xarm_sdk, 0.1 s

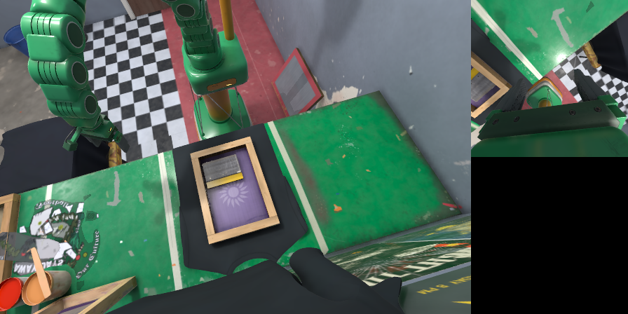R 510 -404 257, 5 -14 -99, -46 -88 10, 94. Camera 962 -19 911, -39 2 -92, 26 96 -9
arm.set_servo_cartesian([509.9, -404.0, 257.2, 174.0, -6.1, -26.9])
arm.set_gripper_position(850)

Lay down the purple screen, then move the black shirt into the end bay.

arm.set_gripper_position(579)
